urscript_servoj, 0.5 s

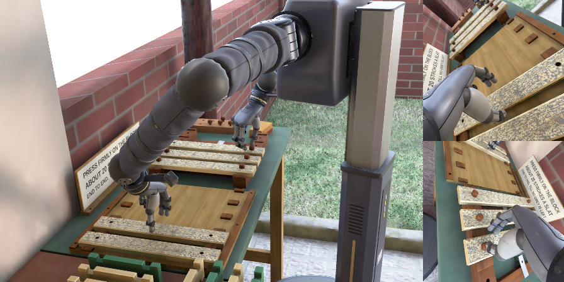R joints 46 43 -93 132 28 -55 28, 286 -23 66, 0 -1 -100, 37 93 -1, 21, tips 13 29 123, 24 66 125, 6 66 125, -10 40 66, -21 39 59. L joints 81 97 -125 99 135 -45 -107, 282 453 45, 0 0 -100, -28 96 0, 61, tips 15 -8 124, 24 -85 125, 7 -85 125, -10 -40 66, -22 -39 59. Torso joints 774. Base. Camera -424 1211 691, 52 -76 -39, -83 -55 -5
servoj([0.8030, 0.7439, -1.6175, 2.3052, 0.4808, -0.9602, 0.4963]) # right
rq_move(198) # right
set_thumb([0.013, 0.029, 0.123]) # right
set_index([0.024, 0.066, 0.125]) # right
set_middle([0.006, 0.066, 0.125]) # right
set_ring([-0.010, 0.040, 0.066]) # right
set_little([-0.021, 0.039, 0.059]) # right
servoj([1.4053, 1.6884, -2.1798, 1.7255, 2.3633, -0.7807, -1.8691]) # left
rq_move(92) # left
set_thumb([0.015, -0.008, 0.124]) # left
set_index([0.024, -0.085, 0.125]) # left
set_middle([0.007, -0.085, 0.125]) # left
set_ring([-0.010, -0.040, 0.066]) # left
set_little([-0.022, -0.039, 0.059]) # left
set_torso([0.774])
set_base([0.000, 0.000, 0.0000])

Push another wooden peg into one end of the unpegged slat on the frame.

servoj([0.8418, 0.8204, -1.5748, 2.3239, 0.5211, -0.9434, 0.5483]) # right
rq_move(189) # right
set_thumb([0.017, 0.026, 0.125]) # right
set_index([0.023, 0.066, 0.125]) # right
set_little([-0.022, 0.039, 0.059]) # right
servoj([1.4060, 1.6931, -2.1756, 1.7307, 2.3568, -0.7826, -1.8631]) # left
set_little([-0.021, -0.039, 0.059]) # left
set_base([0.000, 0.000, 0.0003])
